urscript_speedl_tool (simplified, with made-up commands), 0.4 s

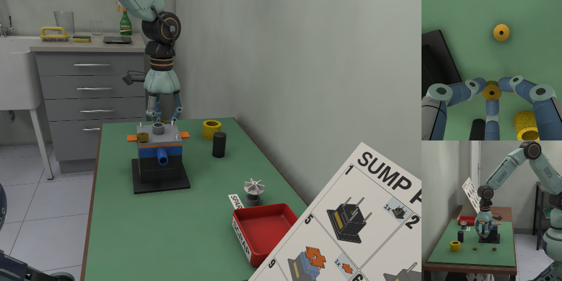R -117 341 792, 0 100 0, 48 0 88, 19, tips 0 -17 146, 15 9 146, -16 10 147. Base. Camera 435, 3 45 90, 100 -6 0

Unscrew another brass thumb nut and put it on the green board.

speedl(in_tool([0.056, 0.040, 0.116, 0.01, 0.00, 1.51]), a=5)
rq_move(247)
set_thumb([0.000, 0.000, 0.000])
set_index([0.000, 0.000, 0.000])
set_middle([0.000, 0.000, 0.000])
set_base([0.000, 0.000, 0.000])
